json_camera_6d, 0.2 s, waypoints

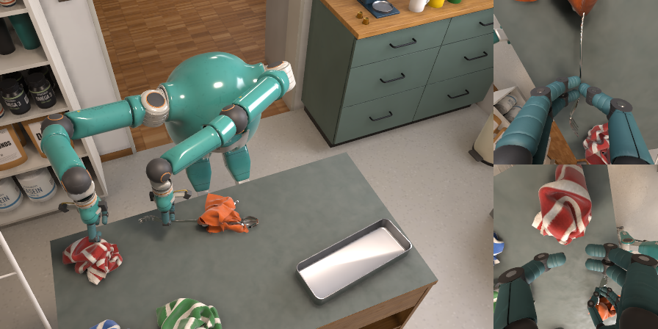R -434 193 1298, 1 65 76, -7 -76 65, 26, tips 0 -22 130, 12 21 131, -12 21 130. L -252 173 1410, -2 66 75, 5 75 -66, 0, tips 0 13 145, 12 -1 146, -12 0 145. Base. Camera 2101, -1 -66 -76
{"right": {"position": [-0.434, 0.193, 1.298], "rotation": [-0.998, 0.055, -0.040, -0.068, -0.760, 0.647], "gripper": 0.026, "thumb": [0.000, -0.022, 0.130], "index": [0.012, 0.021, 0.131], "middle": [-0.012, 0.021, 0.130]}, "left": {"position": [-0.252, 0.173, 1.410], "rotation": [0.999, -0.025, 0.047, 0.050, 0.746, -0.664], "gripper": 0.000, "thumb": [0.000, 0.013, 0.145], "index": [0.012, -0.001, 0.146], "middle": [-0.012, 0.000, 0.145]}, "base": [0.000, 0.000, 0.000]}

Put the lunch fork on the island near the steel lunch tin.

{"right": {"position": [-0.435, 0.193, 1.297], "rotation": [-0.998, 0.062, -0.026, -0.065, -0.760, 0.647], "gripper": 0.026, "thumb": [0.000, -0.022, 0.130], "index": [0.012, 0.021, 0.131], "middle": [-0.012, 0.021, 0.131]}, "left": {"position": [-0.245, 0.161, 1.399], "rotation": [0.991, 0.044, 0.126, 0.054, 0.731, -0.681], "gripper": 0.000, "thumb": [0.000, -0.010, 0.133], "index": [0.012, 0.019, 0.134], "middle": [-0.012, 0.017, 0.135]}, "base": [0.000, 0.000, 0.000]}
